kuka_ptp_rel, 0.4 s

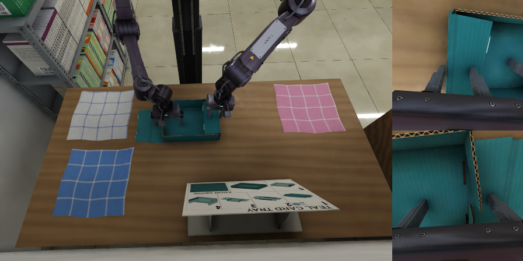R joints 15 6 -19 71 -54 -78 -108, 461 -106 15, 0 0 -100, -2 -100 0, 110. L joints 60 31 -90 80 -63 -16 -49, 466 104 67, 0 -15 -99, -2 -99 15, 44. Torso joints 878. Base. Camera 964 12 871, -47 0 -88, 5 100 -2

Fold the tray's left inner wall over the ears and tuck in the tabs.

R: PTP_REL {A1 0.05, A2 -0.02, A3 0.00, A4 -0.07, A5 0.01, A6 0.00, A7 -0.02}
R: GRIP(109.9)
L: PTP_REL {A1 0.21, A2 -2.87, A3 -1.32, A4 -2.39, A5 -1.42, A6 -2.63, A7 1.57}
L: GRIP(34.3)
